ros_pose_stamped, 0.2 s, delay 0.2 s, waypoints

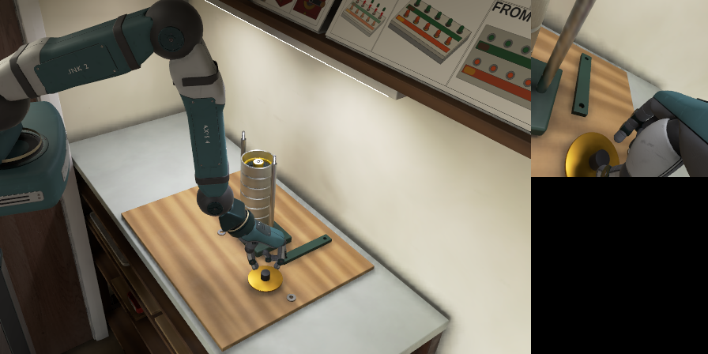R 542 -103 65, 0 0 -100, 97 -24 0, 20, tips 15 22 124, 15 72 125, 7 43 74. Base. Camera 242 -935 928, 27 77 -57, 95 -31 3
pose: {position: {x: 0.5425, y: -0.1025, z: 0.0652}, orientation: {x: -0.788, y: -0.616, z: -0.001, w: 0.002}}
gripper: {position: 0.0204}
thumb: {thumb_x: 0.0147, thumb_y: 0.0221, thumb_z: 0.1241}
index: {index_x: 0.0151, index_y: 0.0718, index_z: 0.1253}
middle: {middle_x: 0.0067, middle_y: 0.0433, middle_z: 0.0741}
base: {forward: 0.0000, left: 0.0000, turn_left: 0.000}

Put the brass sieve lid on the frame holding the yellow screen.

pose: {position: {x: 0.5426, y: -0.1030, z: 0.0624}, orientation: {x: -0.788, y: -0.616, z: -0.001, w: 0.002}}
gripper: {position: 0.0212}
thumb: {thumb_x: 0.0148, thumb_y: 0.0219, thumb_z: 0.1242}
index: {index_x: 0.0150, index_y: 0.0721, index_z: 0.1252}
middle: {middle_x: 0.0066, middle_y: 0.0442, middle_z: 0.0742}
base: {forward: 0.0001, left: 0.0000, turn_left: 0.001}
